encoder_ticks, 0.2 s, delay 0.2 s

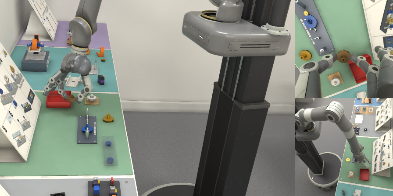R joints 30 58 4 108 18 10 -17, 533 -198 849, 15 5 -99, 83 -55 9, 34, tips 0 -31 176, 30 94 176, 0 26 178, -30 98 175. Torso joints 935. Camera 750 1143 1502, -33 -84 -43, -94 33 10
2387,2705,2096,3280,2257,2159,1853,34,0,-31,176,30,94,176,0,26,178,-30,98,175,935

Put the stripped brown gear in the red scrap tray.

2529,2759,2136,3148,2291,2243,1865,19,0,-20,173,30,95,176,0,11,173,-30,98,175,935
